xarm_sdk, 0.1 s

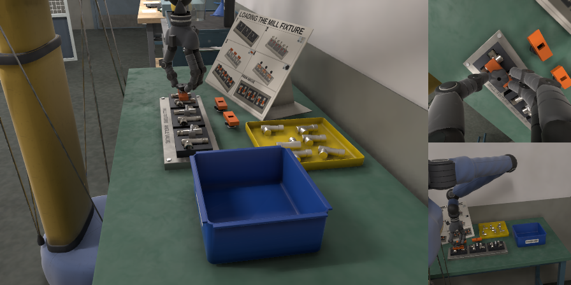R 409 -193 95, -1 0 -100, 82 -57 -1, 41, tips 0 -33 176, 15 30 178, -15 30 177. Base. Camera 485 -1256 456, 2 88 -47, 100 -2 0
arm.set_servo_cartesian([408.9, -193.1, 95.0, -179.5, 0.2, 55.4])
arm.set_gripper_position(227)
arm.move_thumb(0.0, -33.3, 176.2)
arm.move_index(15.2, 30.1, 177.7)
arm.move_middle(-15.2, 29.6, 177.4)
base.move(0.0, 0.0, 0.0)

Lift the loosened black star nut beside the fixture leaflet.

arm.set_servo_cartesian([407.9, -193.3, 94.8, -179.7, 0.6, 31.9])
arm.set_gripper_position(242)
arm.move_thumb(0.0, -34.4, 176.0)
arm.move_index(15.2, 32.1, 177.7)
arm.move_middle(-15.2, 31.8, 177.5)
